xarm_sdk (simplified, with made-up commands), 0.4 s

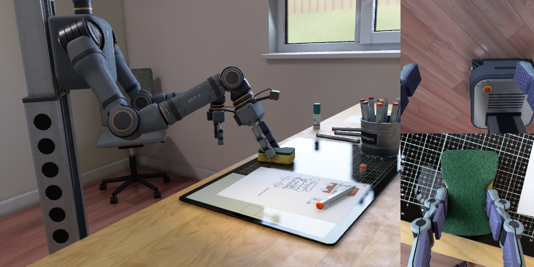R 605 -403 789, 44 -25 -86, -50 -87 0, 44. L 531 217 650, 0 0 -100, 0 -100 0, 106. Camera 327 -1429 1109, 7 97 -24, 99 -9 -6
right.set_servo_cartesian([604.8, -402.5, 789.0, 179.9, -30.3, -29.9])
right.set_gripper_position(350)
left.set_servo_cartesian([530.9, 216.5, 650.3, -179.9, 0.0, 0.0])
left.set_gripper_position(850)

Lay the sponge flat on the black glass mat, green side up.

right.set_servo_cartesian([647.5, -360.1, 785.5, 180.0, -30.1, -29.9])
right.set_gripper_position(339)
left.set_servo_cartesian([531.7, 216.9, 649.6, -179.9, 0.1, 0.1])
